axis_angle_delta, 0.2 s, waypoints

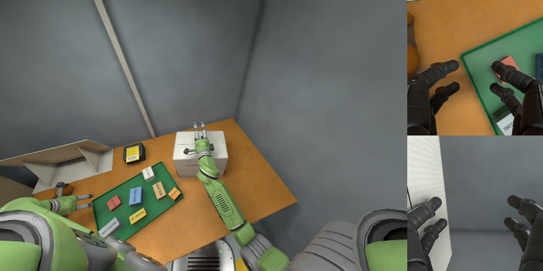R 609 24 286, 98 18 -6, 5 1 100, 92, tips 18 -54 147, 18 53 146, -18 53 147, -18 -52 147. L 303 562 132, 39 8 -92, 20 -98 0, 46, tips 19 31 147, 18 -31 147, -18 -31 146, -18 31 147. Base. Head 0 48. Camera 108 1 810, 67 0 -74, 0 -100 0

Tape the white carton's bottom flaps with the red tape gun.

right position: 0.0 0.0 -0.9; rotation: 0.57 -0.35 -0.75 0.2; gripper: 9.4; thumb: 0.0 -0.2 -0.1; index: 0.0 0.0 0.0; middle: 0.0 0.0 0.0; ring: 0.0 -1.0 -0.1
left position: -4.0 5.4 -1.6; rotation: 0.20 -0.21 0.96 4.7; thumb: 0.0 0.0 0.0; index: 0.0 0.0 0.0; middle: 0.0 0.0 0.0; ring: 0.0 0.0 0.0
base: 0.0 0.0 0.0
